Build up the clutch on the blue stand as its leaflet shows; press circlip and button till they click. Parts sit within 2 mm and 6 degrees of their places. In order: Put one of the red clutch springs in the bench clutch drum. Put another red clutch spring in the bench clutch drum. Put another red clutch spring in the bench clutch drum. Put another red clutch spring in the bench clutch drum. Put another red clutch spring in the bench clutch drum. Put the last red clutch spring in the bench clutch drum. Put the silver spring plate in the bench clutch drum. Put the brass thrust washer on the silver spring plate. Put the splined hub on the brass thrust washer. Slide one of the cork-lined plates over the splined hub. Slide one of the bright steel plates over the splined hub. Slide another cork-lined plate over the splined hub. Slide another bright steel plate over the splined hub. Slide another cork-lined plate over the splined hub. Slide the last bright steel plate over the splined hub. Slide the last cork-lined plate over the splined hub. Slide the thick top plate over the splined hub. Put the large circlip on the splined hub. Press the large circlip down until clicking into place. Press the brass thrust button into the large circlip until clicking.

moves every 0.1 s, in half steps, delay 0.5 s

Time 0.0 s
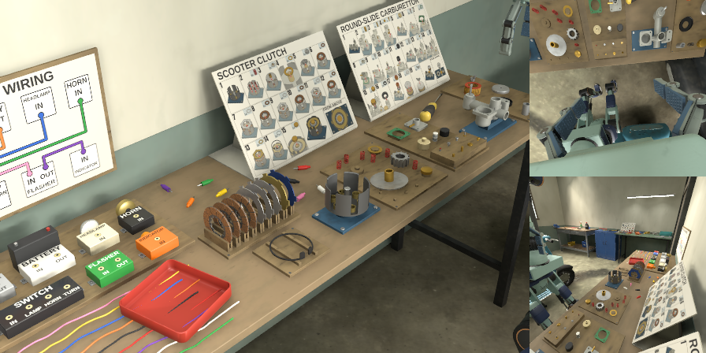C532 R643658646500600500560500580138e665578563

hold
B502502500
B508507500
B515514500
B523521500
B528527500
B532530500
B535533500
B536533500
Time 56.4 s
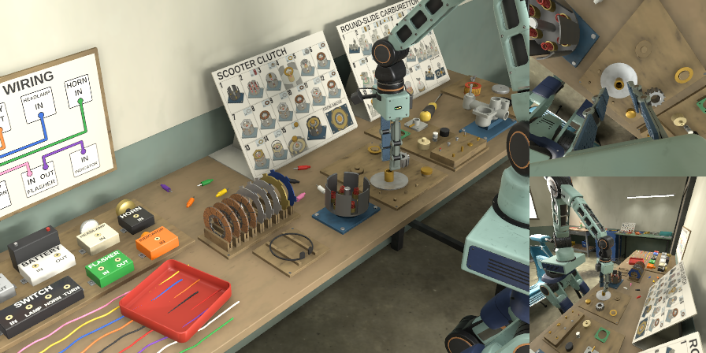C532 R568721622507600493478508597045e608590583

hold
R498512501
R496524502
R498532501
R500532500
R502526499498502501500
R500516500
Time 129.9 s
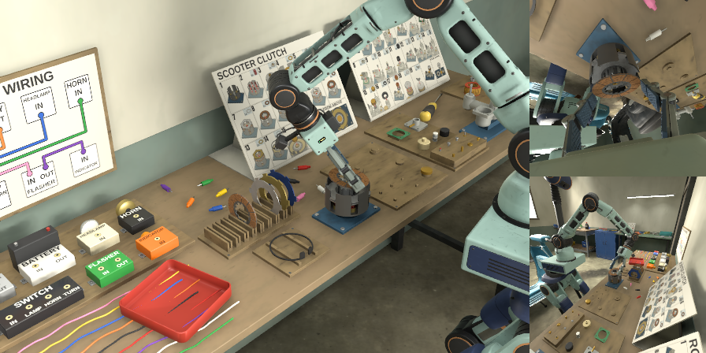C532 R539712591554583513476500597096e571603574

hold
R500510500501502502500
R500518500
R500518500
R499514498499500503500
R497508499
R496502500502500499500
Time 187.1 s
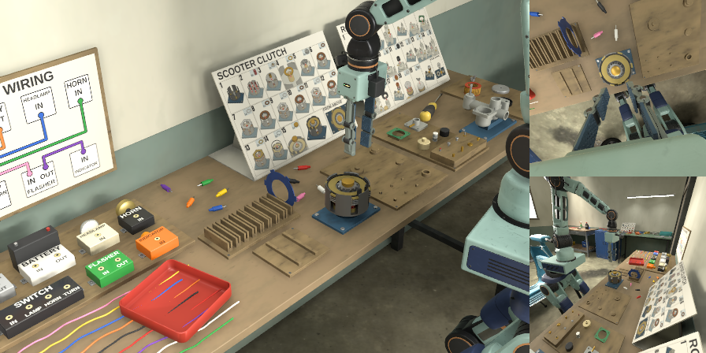C532 R542689586500600500574500568042e610577550

hold
hold
hold
hold
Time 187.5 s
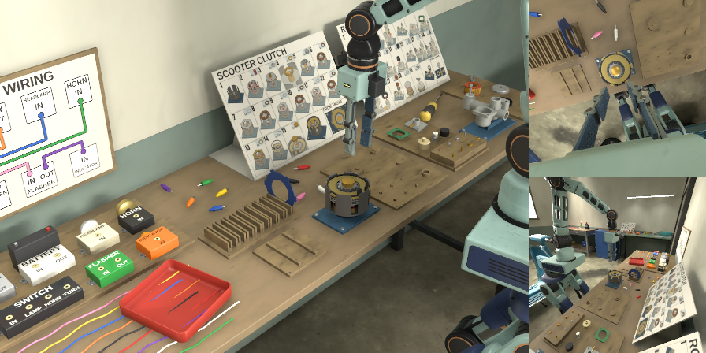C532 R543689586500600500574500568042e610577550

hold
hold
hold
hold
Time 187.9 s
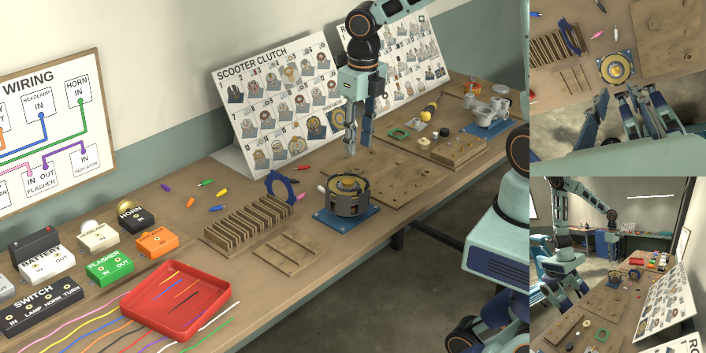C532 R543689586500600500574500568042e610577550

done
